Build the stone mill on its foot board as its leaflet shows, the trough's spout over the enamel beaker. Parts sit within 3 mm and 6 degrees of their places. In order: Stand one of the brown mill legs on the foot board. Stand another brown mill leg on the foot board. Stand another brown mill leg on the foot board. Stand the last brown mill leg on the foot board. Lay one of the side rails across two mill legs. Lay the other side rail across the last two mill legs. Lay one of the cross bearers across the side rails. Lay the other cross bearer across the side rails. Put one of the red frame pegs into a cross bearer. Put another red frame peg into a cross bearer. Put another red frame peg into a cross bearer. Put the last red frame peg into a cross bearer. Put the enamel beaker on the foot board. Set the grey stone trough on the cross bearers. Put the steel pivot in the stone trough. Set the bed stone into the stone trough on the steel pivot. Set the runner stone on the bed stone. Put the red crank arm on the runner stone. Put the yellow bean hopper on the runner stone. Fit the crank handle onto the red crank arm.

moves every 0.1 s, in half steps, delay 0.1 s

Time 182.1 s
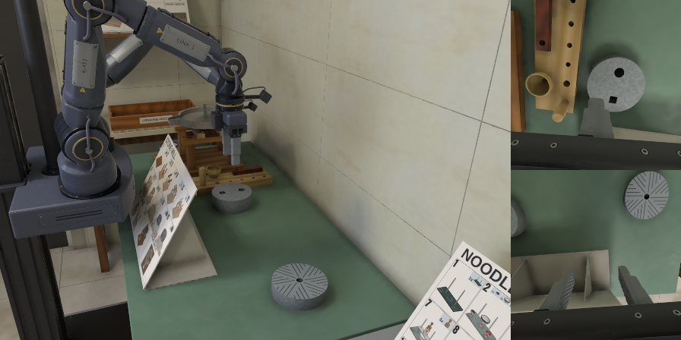C524 R486604500500600500534500406060e419509481 L481640594500600500540500408000e421539627

L534534408498498499500
L533534410500496500500
L532534412
L531534409
L530532413499498497500
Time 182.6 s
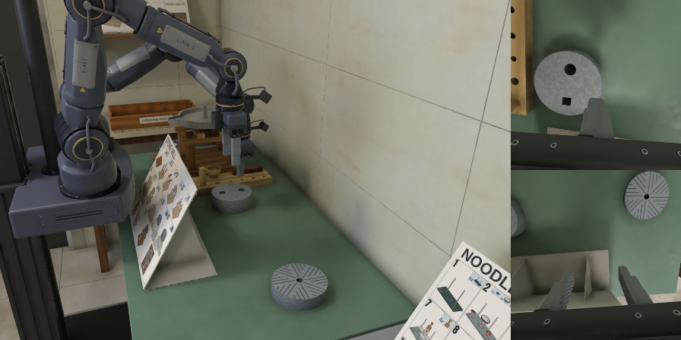C524 R486605500500600500534500406060e419509481 L490650569499600500542500409000e434549610

L528528423e528552440
L525524432500498500500
L517520447500498500500
L509510469
hold
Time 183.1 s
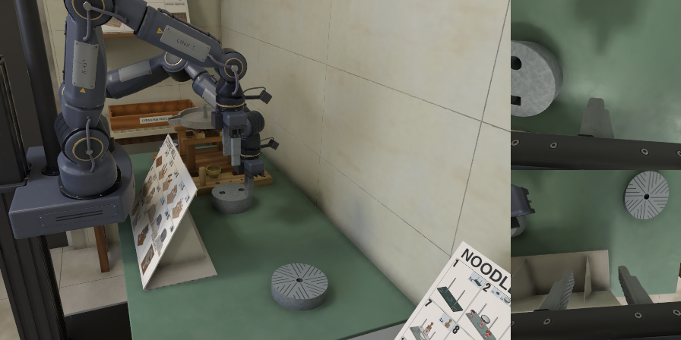C524 R487605500500600500534500406060e419509481 L497657550499600500544501410000e441562593

hold
L497498501
hold
B500493500
B500482500
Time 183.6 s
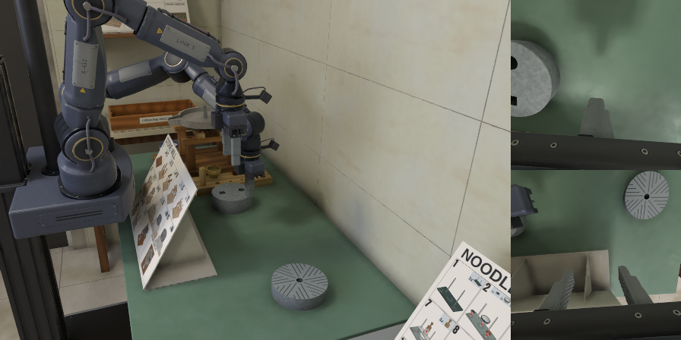C524 R486604500500600500534500406060e419509481 L497657550500600500544500410000e441562592

B500469501
B500458501
R500500496 B501448501
B501441501
B501436501
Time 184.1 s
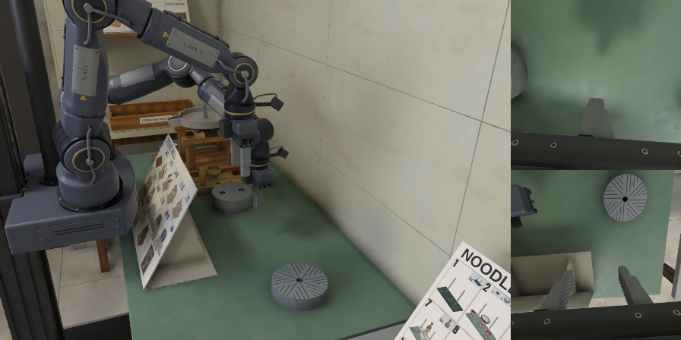C524 R494604481500600500535500406060e425509465 L504657531500600500544500410000e447562576

B500436501
B500438500
B500441500
B501447501
B501455501
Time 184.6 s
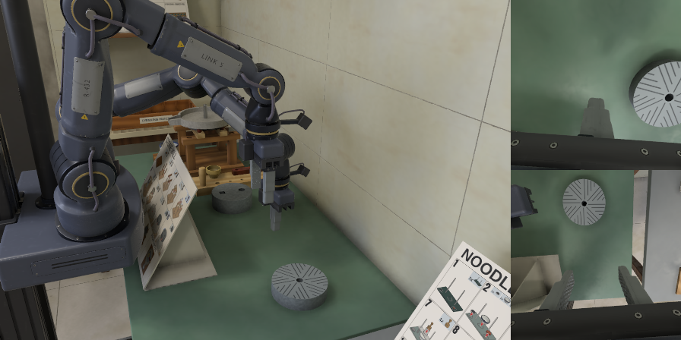C524 R506605450500600500535500406060e437509434 L516657500500600500544500410000e459562545

B500468500
B500480500
B500492500
hold
hold
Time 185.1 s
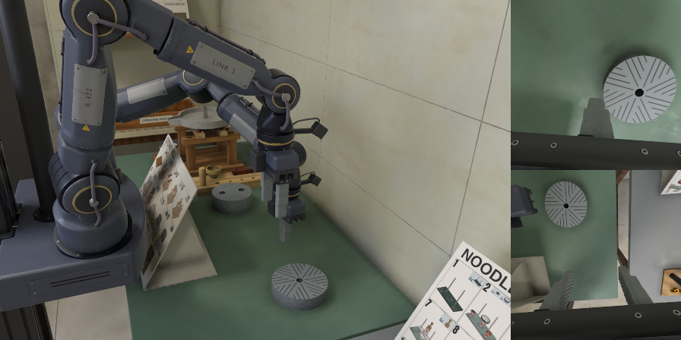C524 R510604438500600500535500406060e443509419 L521657489500600500544500410000e464562531

hold
hold
hold
hold
R499502502500500500488 L497502501
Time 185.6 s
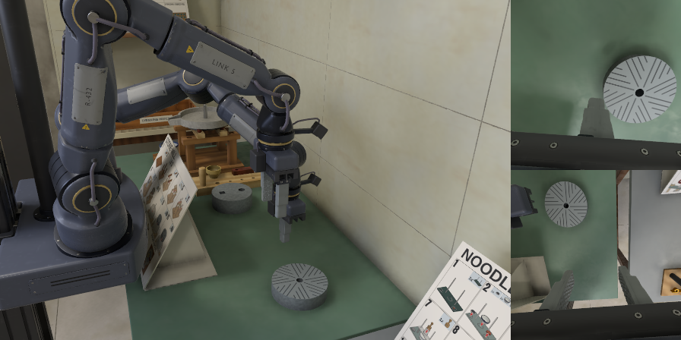C524 R510605438500600500535500406060e443509419 L521657488500600500544500410000e464562530

R512528507500498500500 L496524500
R525556514500498500472 L496546500
R536578518500496500500 L497554501
R542588520500496500460 L497550501
R544590521501496498473 L497528501
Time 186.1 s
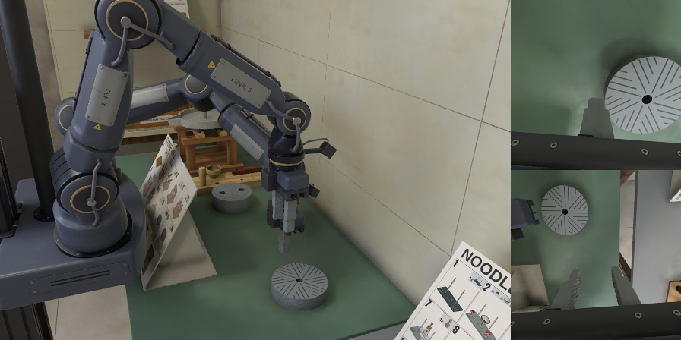C524 R517618441499600500537500407035e453512425 L520666488499600500544500410000e466567529

R544590521501496498472
R542590520499494497500
R544594521
R544592521500496500500
R544590519500496500500
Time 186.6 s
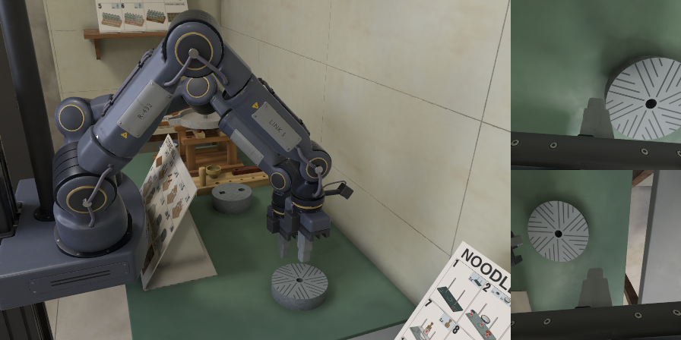C524 R529644446500600500541500409000e475525434 L520669488500600500544500410000e466569529

R540586519501496498500
R536582518501496498500
R524574511501496498500
R511562506
R501534503
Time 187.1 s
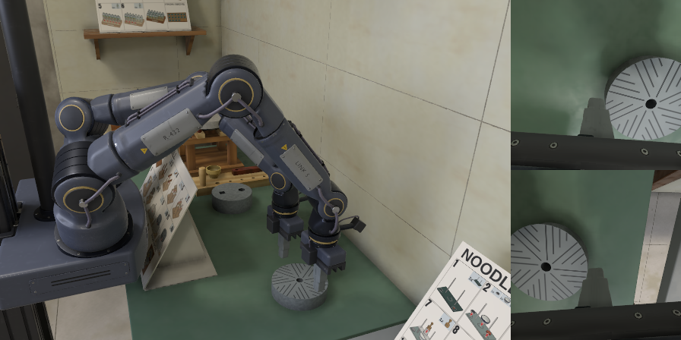C524 R538666450499600500544500410000e491544440 L520669488500600500544500410000e466569529

hold
hold
hold
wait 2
R498518499 L497518501
R498538499 L498538499501502498500
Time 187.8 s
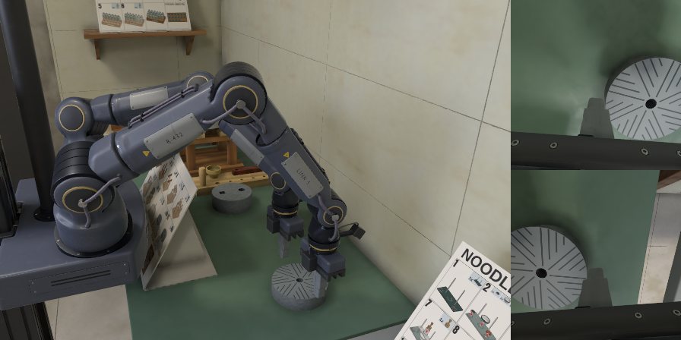C524 R539669450500600500544500410000e493547440 L520669488500600500544500410000e466569529

R497546501 L498548499
R499542502 L497544501
R497528501 L497530501
R497514503 L498514499
R495504509 L500504494
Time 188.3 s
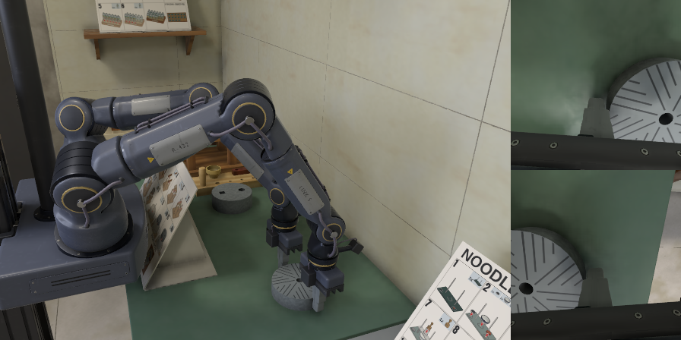C524 R539679450500600500544500410000e496555441 L520679488500600500543500410000e467576527

R490500515 L505500487
R489498519 L507498481
R488498521 L508498479
R486498525 L508498478
hold
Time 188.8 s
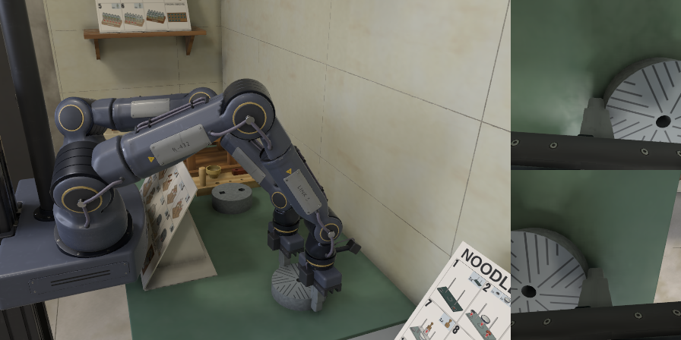C524 R538680451501600499543499410000e496555443 L521680487499600502543502410000e468579524

hold
R486480525 L508480478
R486462525 L508462478
R484442526 L508438479
R479434533 L505428487e495462509
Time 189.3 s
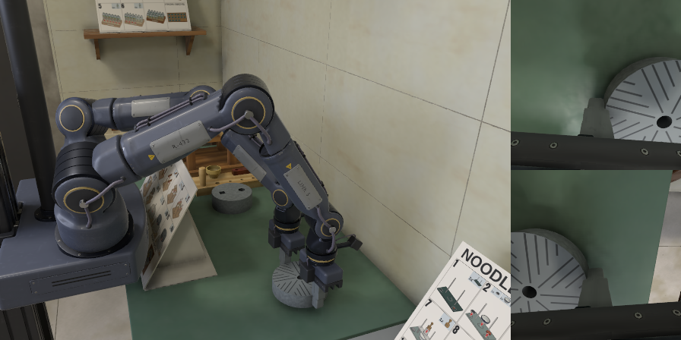C524 R539676451501600498542498409000e495553443 L521677487499600502543502410000e467577524

R474430552 L498424506e494454528
R467436571 L491430524
R461446588 L485440539
R457458593 L481452546
R455464598 L479456550494498498500
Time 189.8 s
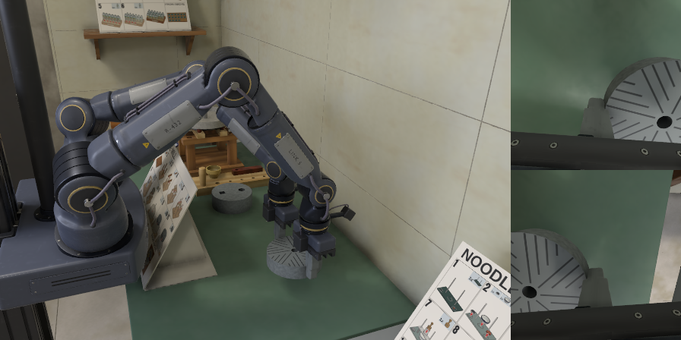C524 R534662461501600498542497409000e488541447 L517663497499600502543503410000e465563534

R455464598 L481458551
R455466598 L479458552
R455466597 L479458550
R455464597 L481458551
R455464598504496501500 L480458552e470470553
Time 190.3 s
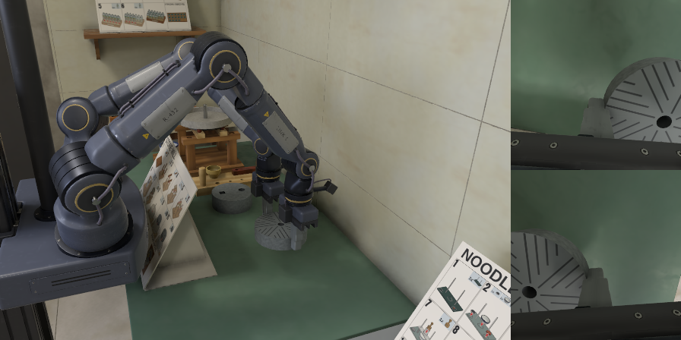C524 R527655480501600498542498409000e482536458 L509655516499600502543502410000e458551549

R455466597 L479460550
R455466597 L481460551
R458466591 L483462545
R462468586 L485464539
R462470580 L487466534
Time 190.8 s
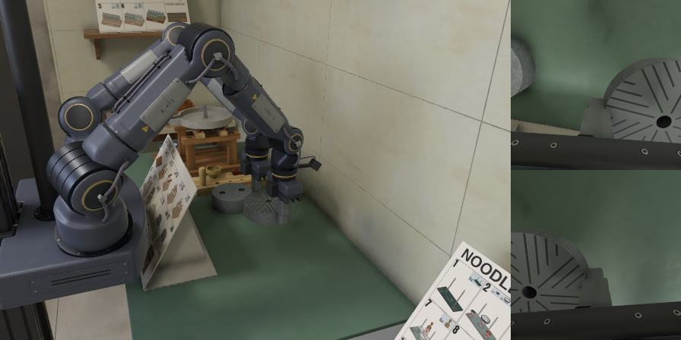C524 R519648499500600498542498409000e475532467 L502649535499600502543502410000e448542563

R465472570 L491468524
R468476563 L494472517
R473478556 L498474510
R478484543 L503480497
hold
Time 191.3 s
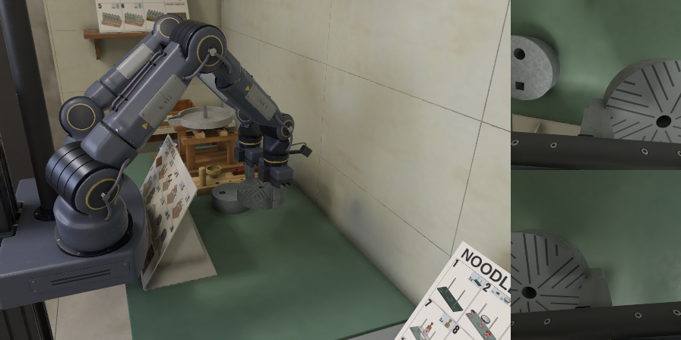C524 R515644510500600498543498410000e471532473 L497644546499600501543502410000e441538570

hold
hold
hold
B500502500
B500503500
B500505500
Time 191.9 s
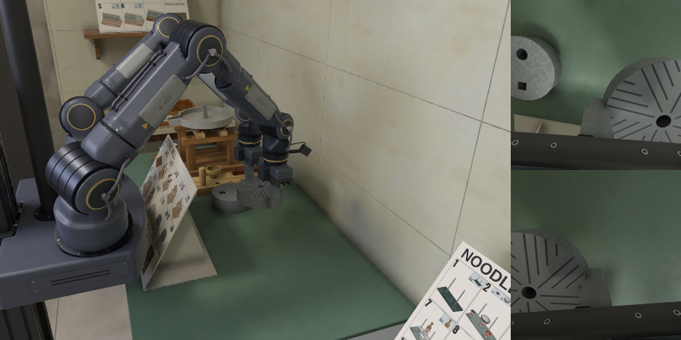C524 R515644511500600498543498410000e471532474 L497644546499600502543502410000e440537570

B500506500
B500508500
B500509500
B500509500
B500510500
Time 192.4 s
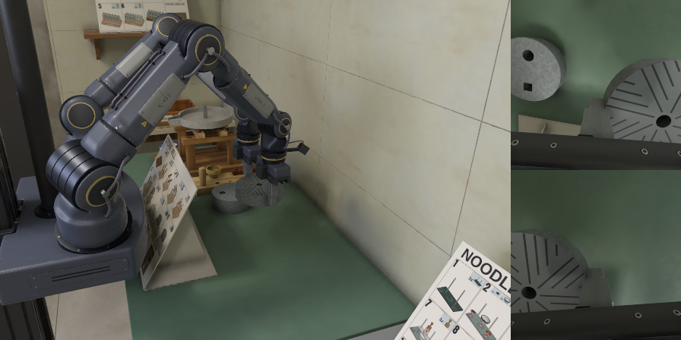C524 R513644514500600498543498410000e470532477 L496644550499600502543502410000e439537574

B500510499
B500510499
B500510500
B500510500
B500509500
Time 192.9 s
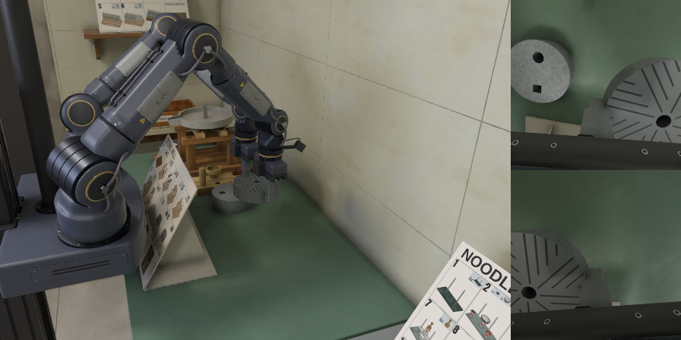C524 R512644519500600498542498409000e468532482 L494644554499600502543502410000e437537578

B500507500
B500506500
B500505500
B499504500
hold
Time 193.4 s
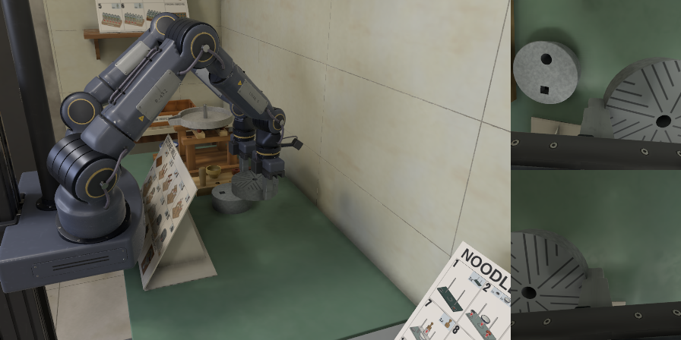C524 R510644523500600498542498409000e466532485 L493644558499600501543502410000e436537582

L509488476 B500504500
B500512500
B500523500
B500535499
B500546499
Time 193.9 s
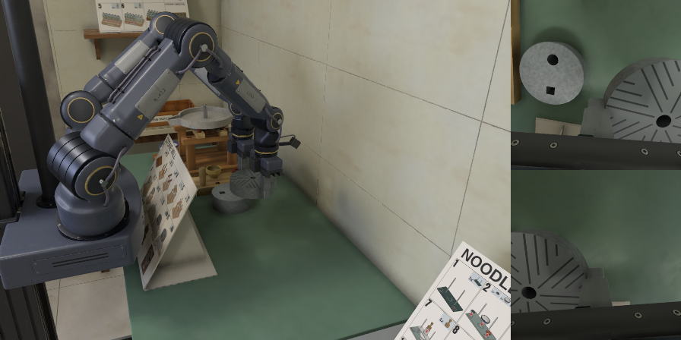C524 R508644527500600498543498410000e464532490 L491644562499600502543502410000e434537587

B499554499
B499561500
B499565499
B500566499
B500565499
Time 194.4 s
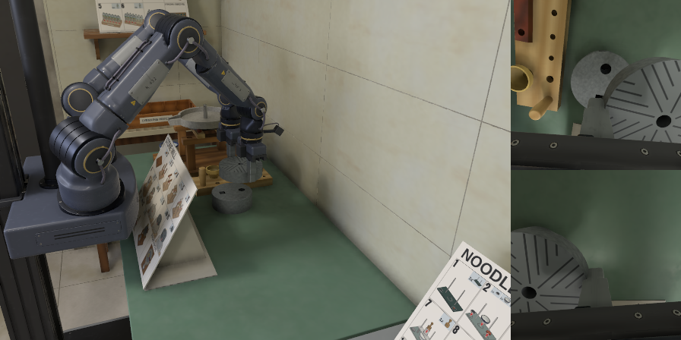C524 R498644555500600498542498409000e454532518 L480644590499600502543502410000e424537614

B500562499
B499558499
B499552500
B499542500
B500531500
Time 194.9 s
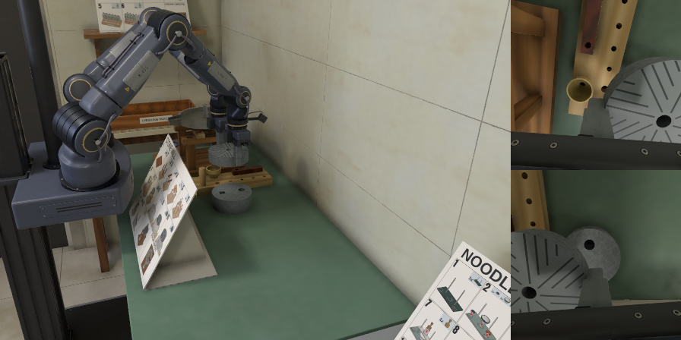C524 R486644585500600498542498409000e443532548 L469644620499600501543502410000e413537645

B500520499
B500509500
hold
hold
hold
